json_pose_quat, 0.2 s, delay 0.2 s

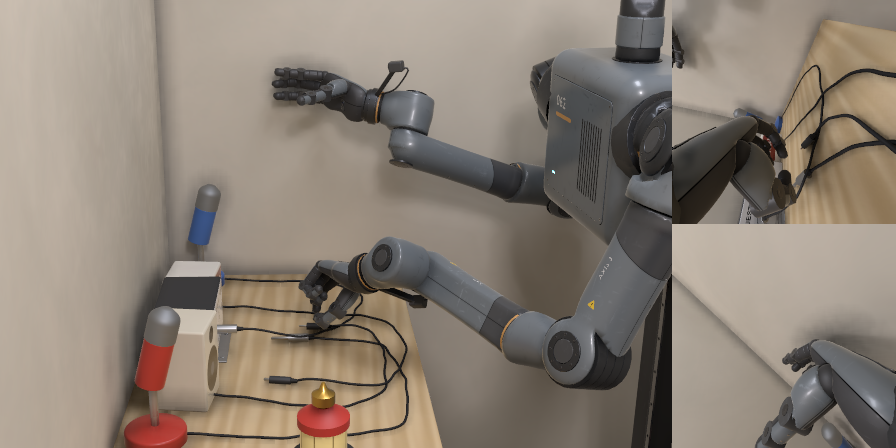R 494 -430 392, 97 24 3, 23 -96 16, 96, tips 17 -13 122, 29 106 124, 6 107 125, -18 107 121. L 491 -204 48, 61 -11 -79, -13 96 -23, 7, tips 17 -30 108, 25 -63 109, 6 -44 75, -13 -40 67. Camera 693 1315 735, -15 -93 -32, -99 16 0
{"right": {"position": [0.494, -0.430, 0.392], "rotation": [0.029, -0.681, -0.141, -0.719], "gripper": 0.096, "thumb": [0.017, -0.013, 0.122], "index": [0.029, 0.106, 0.124], "middle": [0.006, 0.107, 0.125], "ring": [-0.018, 0.107, 0.121]}, "left": {"position": [0.491, -0.204, 0.048], "rotation": [0.314, -0.098, 0.940, -0.092], "gripper": 0.007, "thumb": [0.017, -0.030, 0.108], "index": [0.025, -0.063, 0.109], "middle": [0.006, -0.044, 0.075], "ring": [-0.013, -0.040, 0.067]}}

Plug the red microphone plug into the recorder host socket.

{"left": {"position": [0.527, -0.207, 0.014], "thumb": [0.018, -0.030, 0.108]}}
